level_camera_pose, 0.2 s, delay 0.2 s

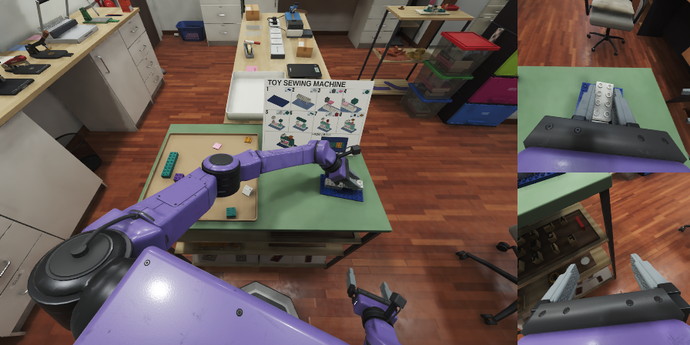R 350 713 88, 32 57 75, 92 0 -39, 94. L 358 601 396, 78 60 -17, -22 0 -98, 31. Base. Head 23 54. Camera 1432, 0 81 59, 100 0 0
R588678272532557575592500461094 L589650349578560483478500402031 B500500500 E500500

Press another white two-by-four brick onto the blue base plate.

L589654349578560483478500402021
